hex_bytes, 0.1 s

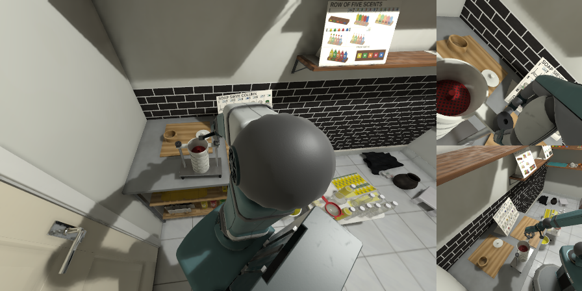R -9 533 495, 0 100 0, -14 0 99, 15, tips 13 26 125, 17 66 125, 6 45 69. Base. Head -39 49. Camera 1598, 0 75 66, 100 0 0

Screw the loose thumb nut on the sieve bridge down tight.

800800800800800800FE07D27328317DF8C5830800800800800800800800800
